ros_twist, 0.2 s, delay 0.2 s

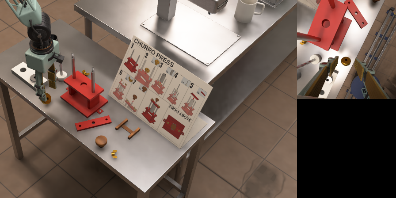R 556 -448 90, 0 0 -100, -96 -29 0, 68. Camera -234 -1518 1514, 55 38 -75, 64 -77 8

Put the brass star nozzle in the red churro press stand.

twist: {linear: {x: 0.000, y: 0.001, z: -0.116}, angular: {x: 0.00, y: 0.00, z: -0.03}}
gripper: {position: 0.068}
